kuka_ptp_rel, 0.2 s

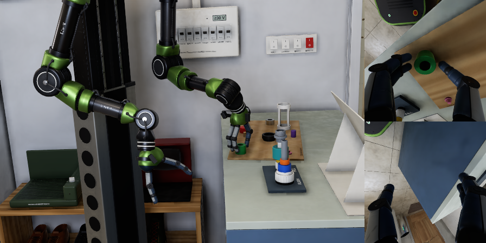R joints -25 -31 103 -17 -75 -21, 296 -145 878, 47 28 -83, 42 76 50, 126, tips 0 -75 146, 12 74 147, -12 74 147. L joints -14 -15 100 -39 -89 -83, 361 221 918, 0 -1 -100, 17 99 -1, 54, tips 0 36 146, 12 -35 147, -12 -35 147. Torso joints 840. Base. Camera 1230 -1355 1500, -57 78 -26, 82 57 -5

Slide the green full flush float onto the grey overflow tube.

L: GRIP(44.5)
L: SET_thumb({thumb_x 0.0, thumb_y -2.6, thumb_z 0.0})
L: SET_index({index_x 0.0, index_y 2.5, index_z 0.0})
L: SET_middle({middle_x 0.0, middle_y 2.6, middle_z 0.0})
